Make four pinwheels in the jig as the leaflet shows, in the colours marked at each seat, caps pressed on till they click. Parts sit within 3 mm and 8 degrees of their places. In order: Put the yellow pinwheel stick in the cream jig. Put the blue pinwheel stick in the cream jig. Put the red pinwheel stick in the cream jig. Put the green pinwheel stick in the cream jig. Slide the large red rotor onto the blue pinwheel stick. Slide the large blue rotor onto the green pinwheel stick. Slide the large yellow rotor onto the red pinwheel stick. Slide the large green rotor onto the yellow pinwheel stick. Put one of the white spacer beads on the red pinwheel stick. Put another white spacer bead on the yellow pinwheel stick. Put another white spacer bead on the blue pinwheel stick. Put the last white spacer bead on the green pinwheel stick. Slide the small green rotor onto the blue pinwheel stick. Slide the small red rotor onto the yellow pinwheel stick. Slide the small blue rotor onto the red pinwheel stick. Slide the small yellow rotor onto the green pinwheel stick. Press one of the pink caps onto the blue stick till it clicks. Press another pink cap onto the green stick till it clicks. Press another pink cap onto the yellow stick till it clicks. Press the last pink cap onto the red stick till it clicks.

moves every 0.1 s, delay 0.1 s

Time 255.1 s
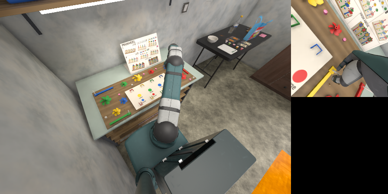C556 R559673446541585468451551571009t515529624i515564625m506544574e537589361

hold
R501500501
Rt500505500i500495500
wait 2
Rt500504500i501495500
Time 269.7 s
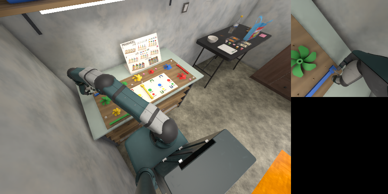C556 R383673377538582543430556456010t516529624i515564625m507544574e453588325

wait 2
Rt499505500i500495500
hold
Ri500495500
Rt500504500i501494500
Rt500504500
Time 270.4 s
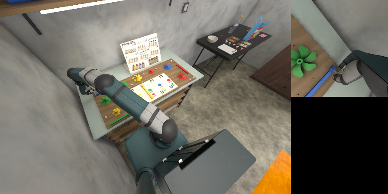C556 R383673377538582543430556456003t515533624i516560626m507544574e453588325

Rt500504500
Rt500502499i500497499
R500501501m500500498
hold
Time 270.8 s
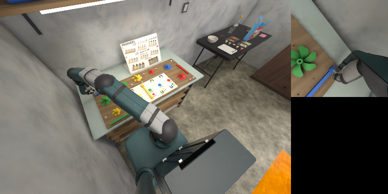C556 R383673377538582543430556456001t515534625i516557626m507544574e453588325

R500499500m500500497
R500496500
R501492500t501503499
R501489500
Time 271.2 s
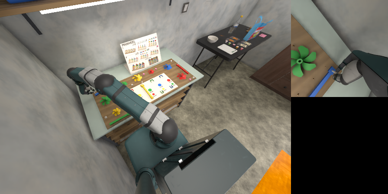C556 R383672377538582543430556456001t515534624i516557626m507544571e453588325

R500488500
R500489500t500502500
R500492500
R500494500
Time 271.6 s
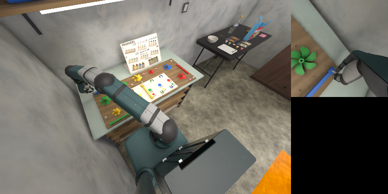C556 R383668377538582543430556456000t515535624i516557626m507544571e454586325

hold
hold
hold
R504499502t500504499i501495499m500500499
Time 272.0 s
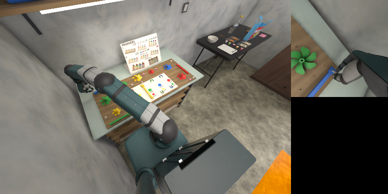C556 R383667377538582543430556456000t515535624i516557626m507544571e454586324

R509498504500502500500m500500498
R517497506500504501500t500505499i501495498m500500497
R525495509501506501500t500505499i501495498m500500497
R534492512501508501500
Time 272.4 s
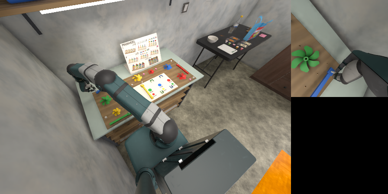C556 R388666379539582542428555458000t515536624i516555625m507544568e456582325

R541491515500510501500
R544491516500511502500
R546491517501511502500
R547490517501511502500
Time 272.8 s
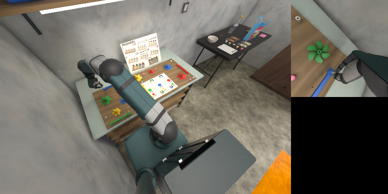C556 R405663385543583536421554470000t515536624i517555625m507544567e466570326

R547490517500512501500
R547490518500513501500
R547491518500513501500
R548490518501513502500
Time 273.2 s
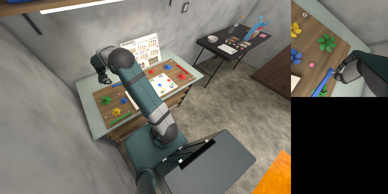C556 R425659392546584529416552485000t515536624i517555625m507544567e477560327

R548490518501513502500
R548490518501513501500
R548491518501513501500
R548491519501514501500
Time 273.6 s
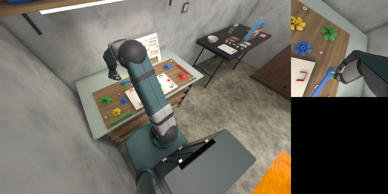C556 R444655399549584522413550502000t515536624i517555625m507544567e487553328

R548491518501514501500
R549492518501514501500
R549494518501514501500
R549498519501514501500t501505498i500497499m500500499
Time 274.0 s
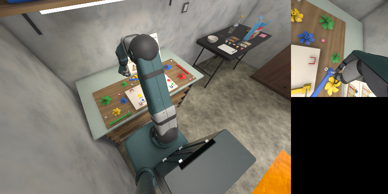C556 R464651406550585513414548520000t515536624i517555625m507544567e497549328

R549501519501514501500
R549504518502515502500
R549506518502514502500
R549507518502514501500
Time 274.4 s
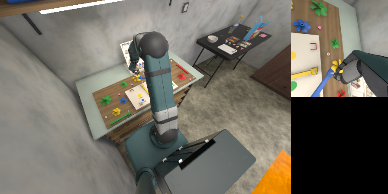C556 R484652413550586504420545539000t515537623i516555625m507544566e504548330

R549508518501514501500
R549509517502514501500
R550509517502514501500
R550509518502513501500
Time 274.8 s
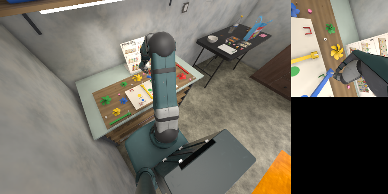C556 R503656420548587495428543555000t515537623i516555625m507544566e512550335

R549509518502513501500
R547508517502513501500
R545508515502512501500
R540507513502510501500
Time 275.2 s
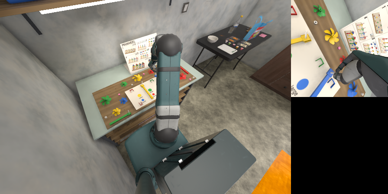C556 R523659427545589488440540569000t515537623i516555625m507544566e519554340

R532506511502508500500
R522503508501505500500
R514502504501503500500
hold
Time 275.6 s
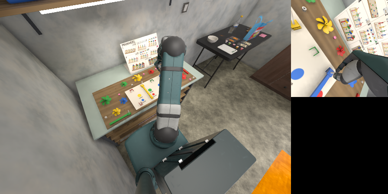C556 R534662431543589485447538575000t515537623i516555625m507544566e525558343

hold
R501500500
hold
hold
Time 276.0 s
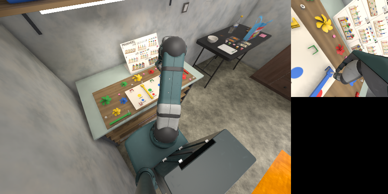C556 R535662431543589485447538576000t515537623i516555625m507544566e525558343

hold
hold
R500500500500501500500
R500500500501503501500
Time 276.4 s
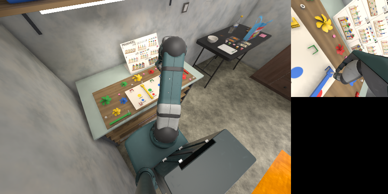C556 R535662431543589485447538576000t515537623i516555625m507544566e525558343

R501501500502504501500
R501501500502504501500
R501503500
R500505500
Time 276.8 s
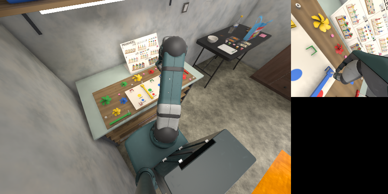C556 R535662431541590485451535580000t515537623i516555625m507544566e526557343

R500507500
R500507500
R500506500
R500505500
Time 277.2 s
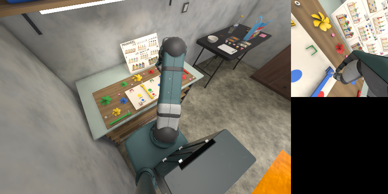C556 R535665431541590485451535580000t515537623i516555625m507544566e526558344

R503502502
R505500503500501500500
R503500504
R500500504500500500500
